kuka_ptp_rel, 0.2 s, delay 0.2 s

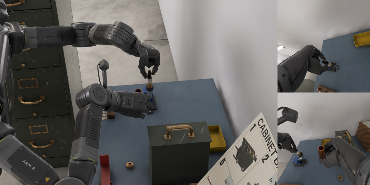R joints 73 46 -62 128 -139 72 -68, 495 -61 230, 23 68 -70, 95 -32 0, 20, tips 15 29 124, 21 64 126, 4 64 125, -12 59 122, -28 61 110. L joints 80 19 -58 96 35 -116 78, 561 106 209, 0 0 -100, -88 -47 0, 8, tips 15 -31 124, 15 -63 125, 7 -44 74, -9 -40 66, -21 -40 60. Torso joints 230. Base. Camera 355 -1179 1185, 10 77 -63, 99 -15 -3

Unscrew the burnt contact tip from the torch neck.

R: PTP_REL {A1 0.28, A2 -0.01, A3 0.17, A4 0.11, A5 0.26, A6 0.24, A7 -0.01}
R: GRIP(4.9)
L: PTP_REL {A1 2.76, A2 0.34, A3 -3.33, A4 -0.85, A5 2.98, A6 -0.14, A7 4.53}
L: GRIP(0.0)
L: SET_thumb({thumb_x 0.1, thumb_y -2.1, thumb_z 0.0})
L: SET_index({index_x 0.0, index_y 0.5, index_z 0.1})
SET_torso({t1 -1.6})
